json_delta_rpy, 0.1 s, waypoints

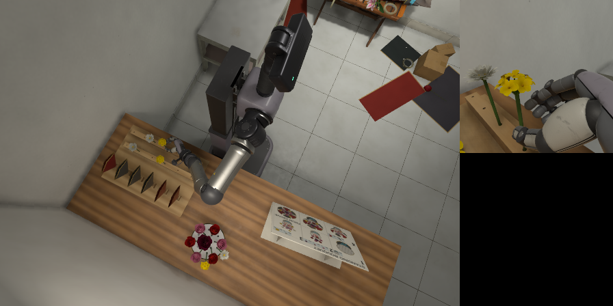R -309 -309 95, -80 -30 -52, -42 90 14, 22, tips 13 22 104, 18 56 105, 3 57 105, -10 57 102. Base. Camera 130 -488 1427, -9 21 -97, 90 44 1

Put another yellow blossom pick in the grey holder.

{"arm": {"position": {"x": -13.9, "y": -4.7, "z": -8.8}, "rotation": {"roll": 0.0, "pitch": -0.1, "yaw": 0.0}, "index": {"index_x": -0.2, "index_y": -0.3, "index_z": -0.1}, "middle": {"middle_x": 0.0, "middle_y": 0.1, "middle_z": 0.0}, "ring": {"ring_x": 0.0, "ring_y": 0.1, "ring_z": 0.0}}, "base": {"forward": -0.8, "left": 0.0, "turn_left": 0.0}}
